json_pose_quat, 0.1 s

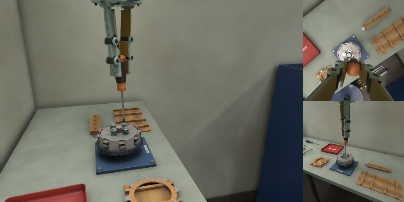R 800 -38 271, 0 0 -100, -7 -100 0, 31. Base. Camera 429 524 395, 42 -85 -32, -90 -44 0
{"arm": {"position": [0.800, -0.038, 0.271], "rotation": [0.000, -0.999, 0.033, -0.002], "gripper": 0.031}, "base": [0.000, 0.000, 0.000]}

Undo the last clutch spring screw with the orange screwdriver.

{"arm": {"position": [0.798, -0.036, 0.269], "rotation": [0.001, -0.989, -0.150, -0.002], "gripper": 0.021}}
